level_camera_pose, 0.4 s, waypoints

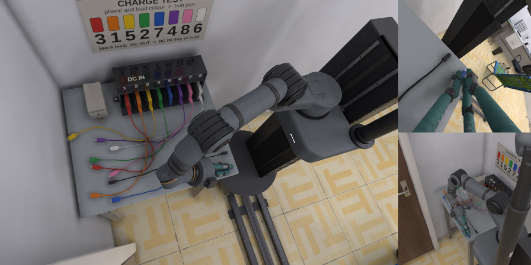R 276 940 256, 78 57 25, 54 -82 18, 15. Base. Camera 960, 16 91 39, 99 -17 0
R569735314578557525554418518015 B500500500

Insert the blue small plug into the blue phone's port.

R567722316571557541549418529000
